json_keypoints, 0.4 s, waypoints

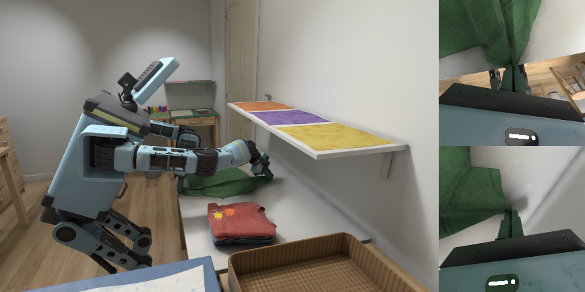R 776 -93 36, 64 2 -76, 58 64 50, 3. L 315 -88 28, -22 1 -97, -44 -90 9, 2. Base. Camera 238 -1144 598, 24 92 -33, 97 -25 -1
{"right": {"points": [698.5, -95.3, 128.1, 769.0, -100.6, 30.5, 782.4, -85.9, 42.1]}, "left": {"points": [341.6, -89.1, 144.9, 309.9, -98.2, 29.0, 319.6, -78.2, 26.9]}, "base": [0.0, 0.0, 0.000]}

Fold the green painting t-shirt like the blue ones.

{"right": {"points": [697.6, -93.8, 123.9, 768.5, -99.0, 26.5, 782.3, -83.9, 38.7]}, "left": {"points": [343.6, -89.9, 139.3, 311.7, -99.6, 23.4, 322.0, -78.6, 21.2]}, "base": [0.0, 0.1, 0.000]}
